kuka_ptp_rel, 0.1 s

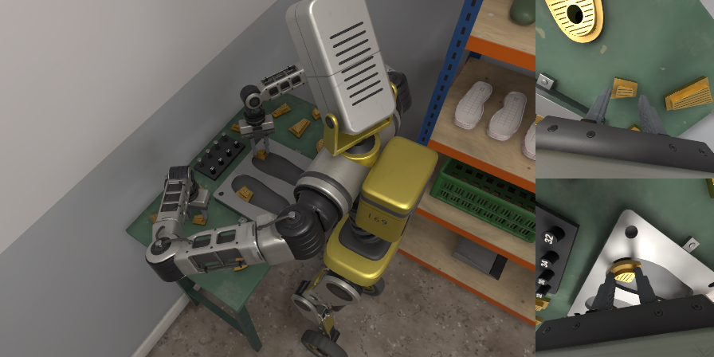R joints 66 37 -85 92 85 -79 -79, 418 -124 62, -17 17 -97, -73 -68 1, 31. L joints 73 39 -96 91 76 -74 -14, 460 182 47, 0 0 -100, 93 37 0, 45. Torso joints 459. Base. Camera -154 539 1169, 36 -43 -83, -83 -55 -8

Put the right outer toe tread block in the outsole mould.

R: PTP_REL {A1 -0.42, A2 0.51, A3 0.12, A4 0.22, A5 -0.17, A6 0.81, A7 -0.55}
R: GRIP(28.1)
L: PTP_REL {A1 -0.30, A2 0.02, A3 -0.13, A4 -0.25, A5 -0.21, A6 0.38, A7 -0.65}
L: GRIP(42.0)
